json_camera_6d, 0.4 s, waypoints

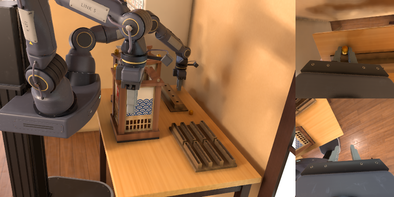R -43 18 841, -6 90 44, -10 43 -90, 36. L 185 -65 1805, -6 89 44, 8 45 -89, 21. Base. Camera 756, 6 -89 -44
{"right": {"position": [-0.043, 0.018, 0.841], "rotation": [0.993, 0.103, -0.065, -0.104, 0.434, -0.895], "gripper": 0.036}, "left": {"position": [0.185, -0.065, 1.805], "rotation": [0.995, 0.019, 0.099, 0.080, 0.446, -0.891], "gripper": 0.021}, "base": [0.000, 0.000, 0.000]}

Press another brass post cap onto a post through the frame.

{"right": {"position": [-0.044, 0.019, 0.841], "rotation": [0.993, 0.103, -0.065, -0.104, 0.434, -0.895], "gripper": 0.036}, "left": {"position": [0.165, -0.098, 1.664], "rotation": [0.976, 0.149, -0.158, -0.207, 0.418, -0.885], "gripper": 0.000}, "base": [0.000, 0.000, -0.001]}
